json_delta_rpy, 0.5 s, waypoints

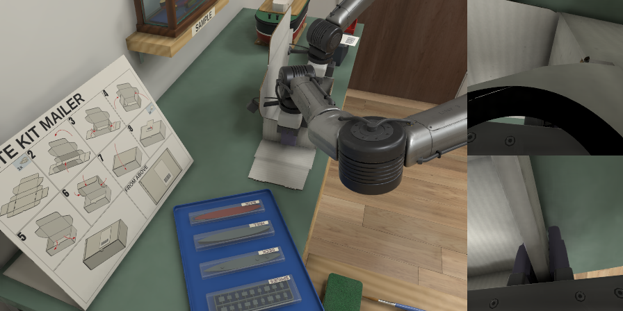R 532 89 834, 8 -6 -99, 27 -96 8, 12. L 479 335 820, 0 0 -100, 27 -96 0, 3. Base. Camera 158 1059 1451, 42 -62 -66, -82 -57 0

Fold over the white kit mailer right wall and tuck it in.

{"right": {"position": {"x": -1.8, "y": -0.3, "z": -17.1}, "rotation": {"roll": -3.4, "pitch": -0.7, "yaw": -0.2}, "grip": 0.14}, "left": {"position": {"x": -1.7, "y": -0.1, "z": -3.3}, "rotation": {"roll": -0.3, "pitch": 0.3, "yaw": -0.2}, "grip": 0.04}}
